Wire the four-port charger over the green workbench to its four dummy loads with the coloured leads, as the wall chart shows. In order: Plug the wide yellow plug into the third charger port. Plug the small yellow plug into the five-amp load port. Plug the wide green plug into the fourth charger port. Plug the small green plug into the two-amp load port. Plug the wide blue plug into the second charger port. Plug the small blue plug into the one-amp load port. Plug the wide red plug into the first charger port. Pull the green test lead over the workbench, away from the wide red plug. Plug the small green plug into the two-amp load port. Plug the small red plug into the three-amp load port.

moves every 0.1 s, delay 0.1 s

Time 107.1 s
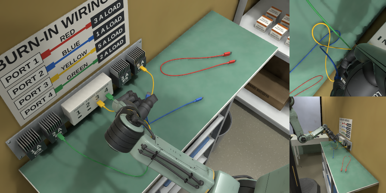C556 R506697384555523580435572524000t523545628i526567631m508554575r487552567e566687302

R478500484498487488500t502509495i502491494m500499500
R477501484498487489500t502511494i502489493m500499501r500499500
R477501484498486489500t502513493i502487492
R477502484499486489500t502516492i502485491r500500501
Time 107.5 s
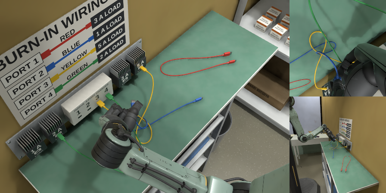C556 R495697377541516590446583510000t523545628i525567630m508554575r487552566e562687301

R477503485499486489500t503518490i504483489
R477504485499486489500t503519489i503481488
R476505485499486489500i502481487
R476506485499485489500
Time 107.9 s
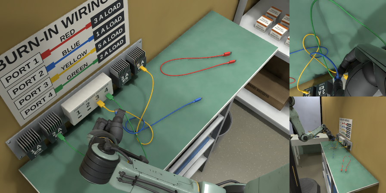C556 R484698370522511597460592498000t522545628i525567631m508554575r487552567e559686300

R476508486500485489500
R474512488500486489500
R474516490500486490500
R479517494500490493500
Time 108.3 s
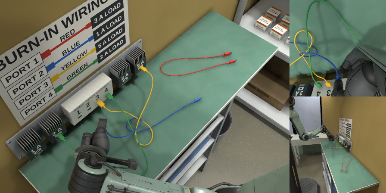C556 R472702364502509600478597492000t521545628i524567631m508554575r487552567e555685298

R486515500500494496500
R493509501
Rt504521488i504479487
R501500500t504519489i504481488
